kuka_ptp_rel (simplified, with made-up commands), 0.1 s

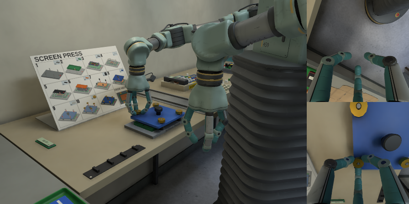R joints 77 19 -86 73 -135 104 101, 581 -99 856, 0 0 -100, -17 99 0, 21, tips 0 -18 146, 17 8 146, -16 10 146. L joints 109 51 -124 112 -109 81 -130, 452 291 921, 0 0 -100, -96 -29 0, 36, tips 0 26 146, 23 -13 147, -23 -13 147. Torso joints 374. Base. Camera 675 832 1229, -16 -93 -34, -99 16 0

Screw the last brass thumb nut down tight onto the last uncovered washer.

R: PTP_REL {A1 -0.86, A2 -0.18, A3 1.63, A4 -0.11, A5 -1.99, A6 1.48, A7 10.09}
R: GRIP(6.0)
L: PTP_REL {A1 -0.03, A2 -0.02, A3 0.00, A4 -0.09, A5 0.04, A6 -0.01, A7 -0.07}
L: GRIP(36.7)
